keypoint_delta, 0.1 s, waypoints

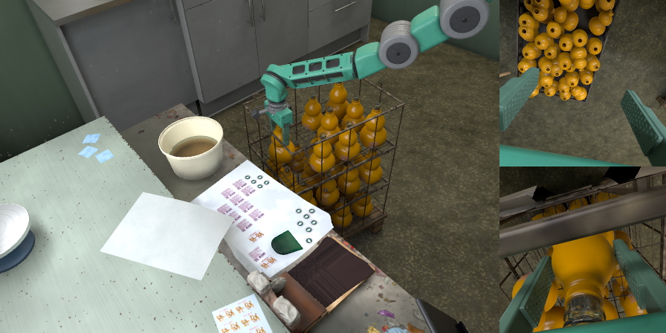R 11 926 1123, 0 100 1, -47 -1 88, 72. L 629 638 204, 0 100 0, -59 0 80, 104. Base. Camera 1536, -7 68 73, 99 11 0

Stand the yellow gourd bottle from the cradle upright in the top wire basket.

R499499499510500488494500515 L500500500 B500499500
